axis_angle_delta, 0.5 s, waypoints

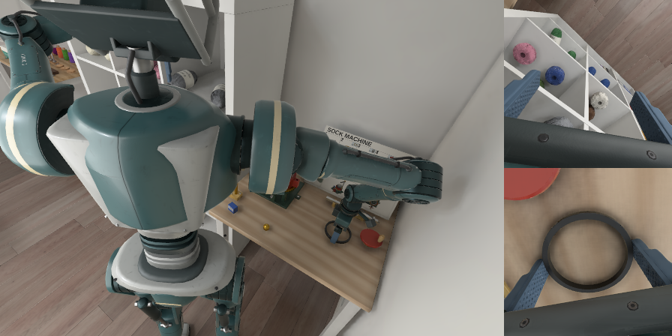R 241 -533 13, 0 0 -100, -86 51 0, 100. L 510 204 456, 0 0 -100, 0 100 0, 110. Base. Camera -343 -182 801, 76 0 -65, 6 -100 6

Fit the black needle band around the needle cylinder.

right position: 2.8 3.2 7.0; rotation: -0.67 0.50 0.55 0.6; gripper: 9.0
left position: 0.0 0.0 0.0
base: 0.0 0.0 0.0
